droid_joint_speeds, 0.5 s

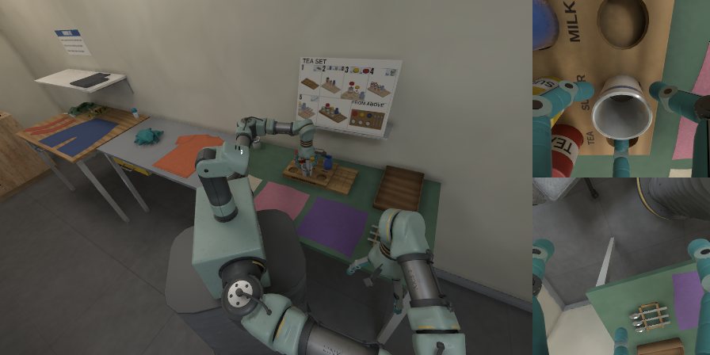R joints 97 43 -75 119 -124 132 120, 410 -190 197, 0 0 -100, 0 100 0, 142, tips 0 -82 147, 71 41 147, -71 41 147. L joints 98 79 -101 102 -122 104 -111, 409 489 68, 0 0 -100, -19 -98 0, 66, tips 0 41 147, 35 -20 146, -35 -20 146. Torso joints 271. Base. Camera 120 -455 892, 5 75 -66, 98 -18 -13

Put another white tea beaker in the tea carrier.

[0.00, 0.00, 0.00, 0.00, 0.00, 0.00, 0.00, 0.00, 0.000, 0.000, 0.000, 0.000, 0.000, 0.000, 0.000, 0.000, 0.000, 0.08, 0.00, 0.02, 0.00, -0.03, 0.14, -0.07, 0.52, 0.000, 0.000, 0.000, 0.000, 0.000, 0.000, 0.000, 0.000, 0.000, 0.000, 0.000, 0.000, 0.000]
